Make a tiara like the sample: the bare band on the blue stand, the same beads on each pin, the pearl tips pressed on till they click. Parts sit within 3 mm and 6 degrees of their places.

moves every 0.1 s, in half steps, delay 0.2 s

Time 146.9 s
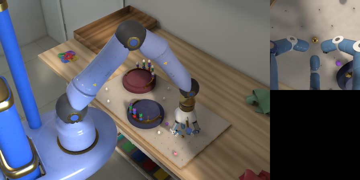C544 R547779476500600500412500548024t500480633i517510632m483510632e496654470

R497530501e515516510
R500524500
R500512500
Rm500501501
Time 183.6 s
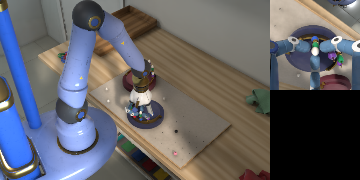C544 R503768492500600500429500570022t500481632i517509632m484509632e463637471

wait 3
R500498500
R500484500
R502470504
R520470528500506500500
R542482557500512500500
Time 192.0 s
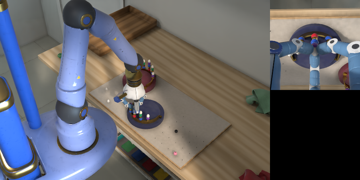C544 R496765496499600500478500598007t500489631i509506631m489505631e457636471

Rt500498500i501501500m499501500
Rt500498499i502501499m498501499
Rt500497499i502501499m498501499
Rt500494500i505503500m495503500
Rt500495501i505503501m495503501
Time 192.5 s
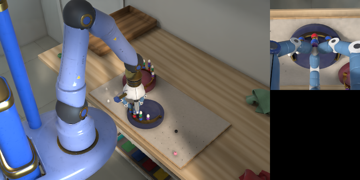C544 R496765497499600500478500598012t500486631i512507631m487506632e457636471

Rm496503501
Rt500498501
hold
Ri501500501
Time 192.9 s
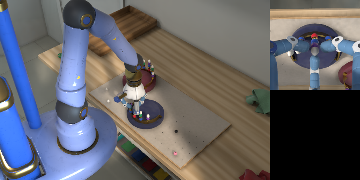C544 R496765497499600500478500598023t500480632i517510632m483510632e457636471

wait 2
R500492500
R500476500
R488470511500504500500
R467476536500510500500
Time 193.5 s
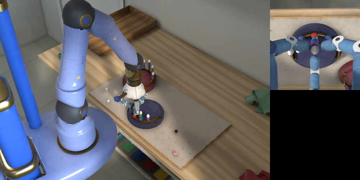C544 R496764497499600500478500598025t500479632i518510633m482510632e456636470

R448498557500514500500
R440524566500516500500
R436542568500516500500
R436546568502516501500
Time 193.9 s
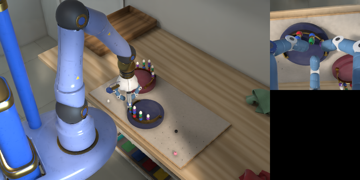C544 R488761505500600500486501599025t500479632i518510633m482510632e452635468

R434546567502518501500
R435546565501518503500e485526574
R444542559502514501500
R458532544503510502500
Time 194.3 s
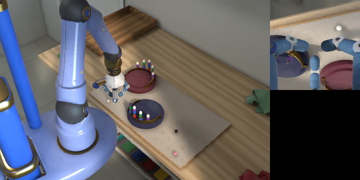C544 R474771520500600499499501600025t500479632i518510633m482510632e452638482

R473518526503506502500
R491508511
hold
R500500500
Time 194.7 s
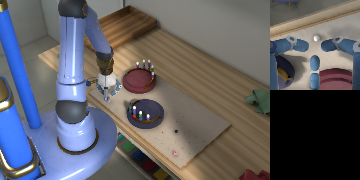C544 R466777528500600499506501600025t500479632i518510633m482510632e448643493

hold
R500508500
R502524501
R501534503
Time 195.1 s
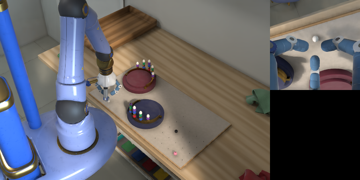C544 R466778529500600500506500600025t500479632i518510633m482510632e448643493

R499534502
R500530500500502500500
R500528500
R498522499
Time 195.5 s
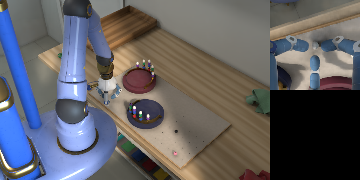C544 R466785529500600500506500600025t500479632i518510633m482510632e450647499

hold
hold
Rt500500501m500500501
hold
hold
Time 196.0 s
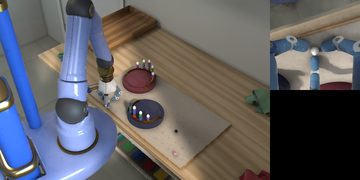C544 R466788529500600500507500600025t500480632i517510632m482510632e452649502

hold
Ri501500501
hold
hold
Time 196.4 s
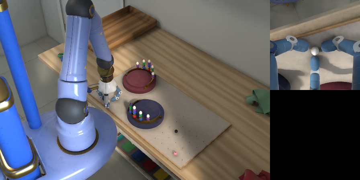C544 R466788529500600500507500600025t500480632i517510632m482510632e452649502

hold
Rt500499501
hold
hold
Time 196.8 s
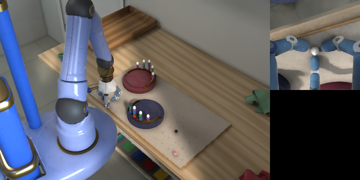C544 R466788529500600500507500600025t500480632i517510632m482510632e452649502

Ri502501501
Rt500502501i498499501m502499501
Rt500505500i496498500m504498500
hold
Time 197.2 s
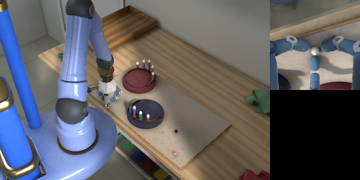C544 R466788529500600500507500600025t500480632i517510632m482510632e452649502

Rt500505500i495497500m505497500
R501502498t500504500i496497500m504498500
Ri496497500m504498500
Rt500504500i496497500m504497500
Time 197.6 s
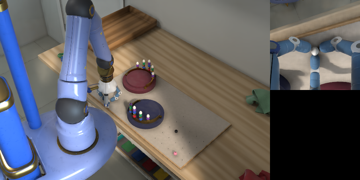C544 R465788529500600500507500600017t500484632i514509632m485509632e452649502

R498502499t500504500i496497500m504497500
Rt500499500i499500500m501500500
Rt500501498i497498497m503498497
Rt500503497i494497495m506497495
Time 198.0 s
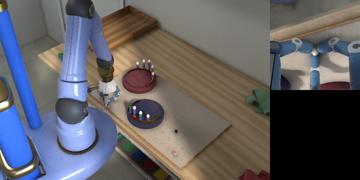C544 R466788529500600500507500600010t500488633i511506633m488507633e452649502

Rt500505497i493496495m507496495
R500500500m506497496
R500492500t500504498
R502480497
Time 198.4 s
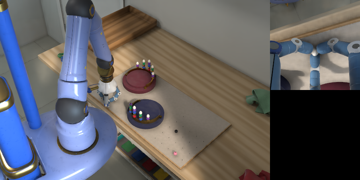C544 R465788529500600500507500600008t500488632i510506632m489506631e452649502

R516464484500504500500
R532454471500508500500
R547452454500510500500
R556456444500514500500
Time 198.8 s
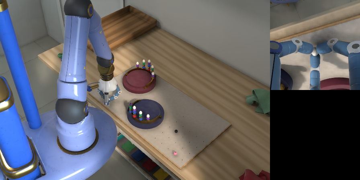C544 R466785528500600500507500600008t500488632i510506632m490506631e451646498

R560456442498516499500
R562456443498516499500
R559458443497516501500
R556462444497514501500
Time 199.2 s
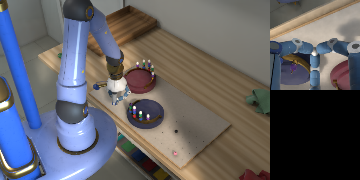C544 R479773516500600501518499598008t500488632i510506632m490506631e454639484

R546470456498512499500
R532478471498508499500
R516490487
hold
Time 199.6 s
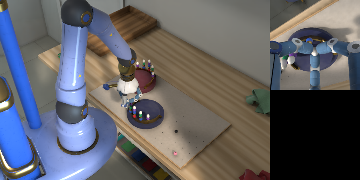C544 R490765505499600501528500596008t500488632i510506632m490506631e454636473

hold
R500498500
R500500500t500505497i493496496m506496496
R502508501t500507495i491495493m509494493
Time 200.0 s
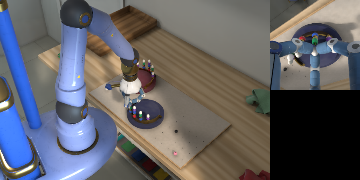C544 R492764503499600500529500596008t500488632i510506632m490506631e454636472

R501516503i490495493
R499516502
R500512500
R501510498
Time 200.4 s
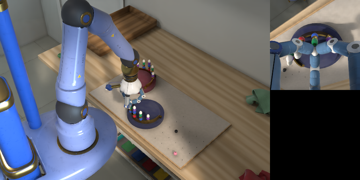C544 R492765504499600500529500596007t500488631i510505631m490506631e455636474

R501512498
R500514500
R500514500
hold
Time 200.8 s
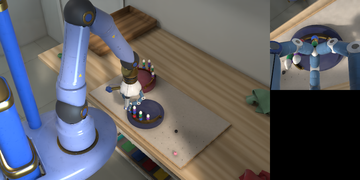C544 R492768503499600500529500596007t500489631i510506631m490506631e457637476

R500506500
R500504500
R500500500
R498498499
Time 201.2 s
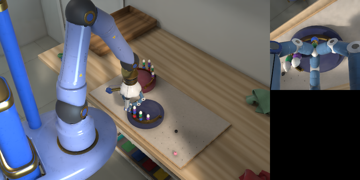C544 R492769503500600500529500596007t500489630i510506631m490506630e457638477

R498496499
R500496500
hold
hold
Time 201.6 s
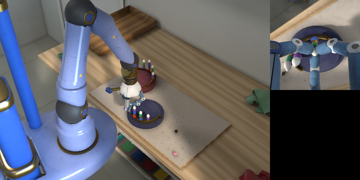C544 R492768503499600500529500596007t500488631i510506631m490506631e457637476

hold
Rt500503498i495497497m505497497
Rt500500499i499500500m501500500
Rt500499500i501500500m499500500
Rt500499500i501501500m499501500
Rt500498499i502501499m498501499
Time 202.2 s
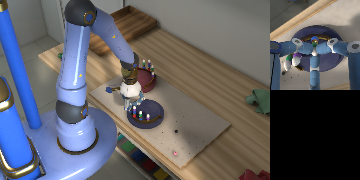C544 R492768503499600500529500596008t500488631i510506632m489506631e457637476

Rt500497499i502501499m498501499
Rt500494500i506504500m495503500
Rt500495501i505503501m495503501
hold
Rt500498501
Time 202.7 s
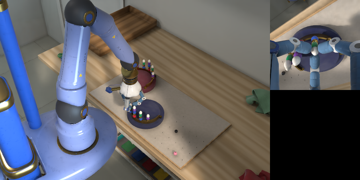C544 R492768503499600500529500596014t500485631i513507631m487507631e457637476

Rt500499501m499501501
hold
R500502500
hold
R501488498
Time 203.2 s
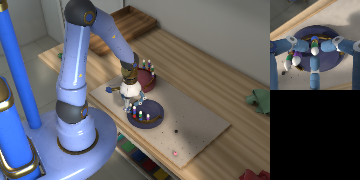C544 R492768503499600500529500596024t500480632i517510632m483510632e457637476

R501468498
R488466514500502500500
R473480540500506500500
R461500563500510500500
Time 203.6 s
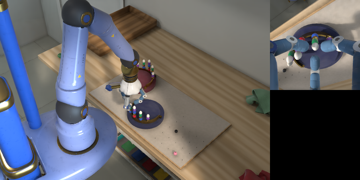C544 R492764504500600500530500596024t500480632i517510632m482510633e455636473

R452518576500510500500e488512554
R449528581500510500500
R449530581502512501500
R449530581502512501500
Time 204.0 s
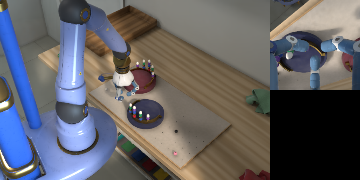C544 R483765518500600499536501593024t500480632i517510632m482510633e452637478

R449530581502512501500
R447530580502512501500
R451530578502510501500
R457526568502508501500
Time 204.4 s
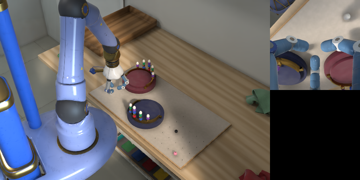C544 R472772536500600499545501589024t500480632i517510632m482510633e448643493

R466520552502508501500
R480512530
R492504512
hold
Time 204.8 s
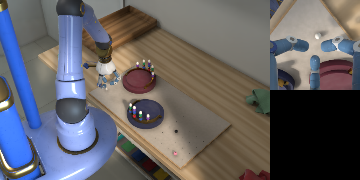C544 R463777549500600499550501586024t500480632i517510632m482510633e444649503

hold
hold
R500516500
R499532502
R499536502
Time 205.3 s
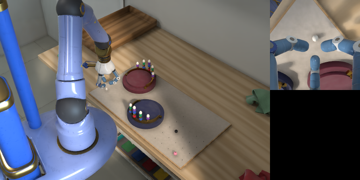C544 R462778549500600499550501586024t500480632i517510632m482510633e444650504

R500532500
R501528498
R500526500
R498514499
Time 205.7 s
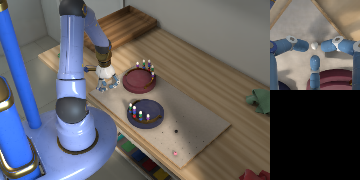C544 R462785550500600499550501586024t500480632i517510632m482510633e445654509

hold
hold
Ri501501501
Rt500499501
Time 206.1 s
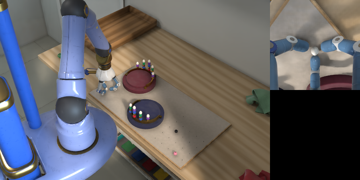C544 R462788550500600499550501587024t500480632i517510632m483510632e445655511

hold
R500504500
hold
Ri502501501m499500501
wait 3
Rm499499502
Rt500501501i500500501m501499501
R500502500t500504501i496498501m503497501
Rm504497500
Rt500505500m504497500
Rt500504500i495497500m505498500
Rt500504500m504498500
R501502498t500504500i495497500m504498500
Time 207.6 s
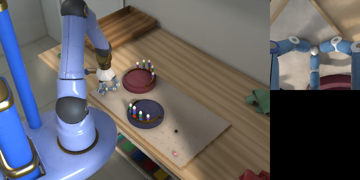C544 R462788550500600499550501587017t500484633i515509633m486508633e445655511

Rt500504500i495497500m504498500
Rt500500499i499499499m501499499
Rt500502498i496498497m504498497
Rt500504497i494496495m506496495
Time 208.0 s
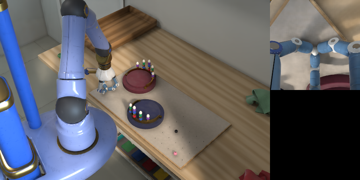C544 R462788550500600500550501587010t500487633i511507633m488507633e445655511

Rt500505497i493496495m507496495
hold
R501494498
R502484497500502500500
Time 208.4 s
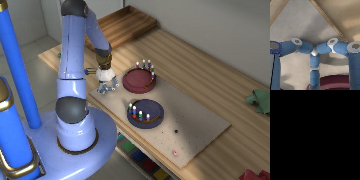C544 R462788550500600499550501587008t500488632i510506632m489506632e445655511

R514468483500504500500
R528458466500506500500e502468461
R540460447500510500500e508466455
R549466437500512500500e518468452
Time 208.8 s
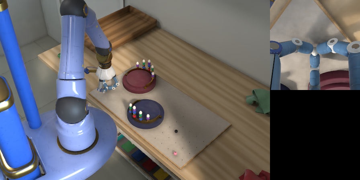C544 R463784548500600499551501586008t500488632i510506632m489506632e445653508

R555470431500512500500
R555470428498512499500
R555470428498512499500
R554470430498512499500
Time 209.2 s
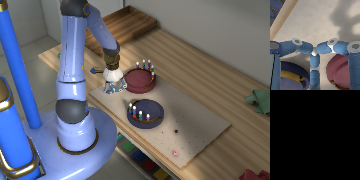C544 R474776535499600501558500581008t500488632i510506632m489506632e449645497

R554470433498512499500
R550472435497512501500
R540484447497510501500
R527498467498506499500
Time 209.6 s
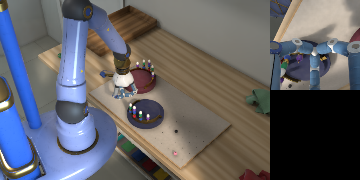C544 R486769520500600501566500575008t500488632i510506632m489506632e453640485

R513504484498504499500
hold
R501500498
hold
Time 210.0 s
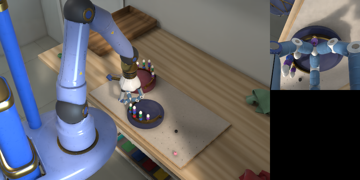C544 R492768511500600500570500572008t500488632i510506632m489506632e455639481

Rt500505497i494496496m507496496
R500508500t500507495i491494493m510495493
R500516500
R502514501t500507495m510495493
R500510500
